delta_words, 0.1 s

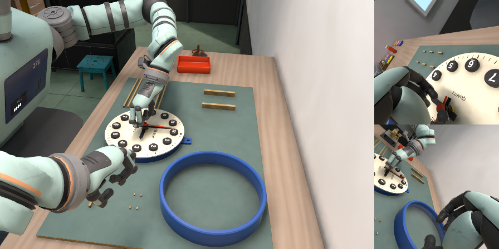R -93 349 301, 18 95 25, 54 -31 78, 13, tips 15 21 91, 14 57 92, 5 36 62. L -102 466 617, 2 100 -3, 48 2 88, 12, tips 15 -22 90, 14 -56 92, 6 -36 62. Base. Camera 520, 2 60 80, 100 -3 0

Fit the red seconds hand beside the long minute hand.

R right 0 open 1t500500500i500500500m500500500 L right 1 down 1 ccw 20 open 1t500500500i500500500m500500499 B500500500
